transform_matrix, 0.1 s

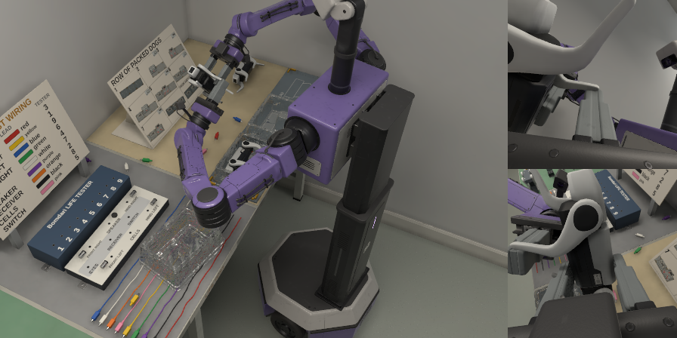R 443 137 342, 5 82 -56, 100 -6 0, 51. L 371 162 370, -4 -82 57, -93 24 28, 0. Base. Camera -474 1182 1411, 39 -55 -74, -81 -59 2
right matrix: 0.038 0.998 0.051 0.443 0.563 -0.064 0.824 0.137 0.826 -0.003 -0.564 0.342; gripper: 0.051
left matrix: 0.364 -0.931 -0.039 0.371 0.523 0.239 -0.818 0.162 0.771 0.278 0.573 0.370; gripper: 0.000
base: 0.000 0.000 0.000

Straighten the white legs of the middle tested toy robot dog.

right matrix: 0.033 0.998 0.053 0.443 0.560 -0.063 0.826 0.137 0.828 0.003 -0.561 0.342; gripper: 0.041
left matrix: 0.657 -0.753 -0.036 0.366 0.415 0.401 -0.817 0.178 0.629 0.522 0.576 0.394
